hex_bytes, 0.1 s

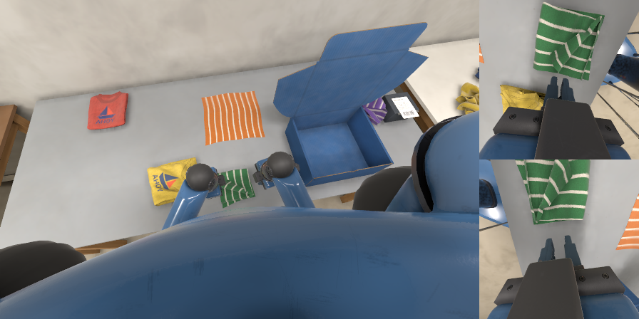R 81 717 234, -14 98 14, -35 -19 92, 23. L -85 720 202, 10 98 16, 25 13 -96, 10. Base. Camera 1594, 0 92 40, 100 0 0

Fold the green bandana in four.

800800800800800800C008497B481C7DF802814E4F800800800
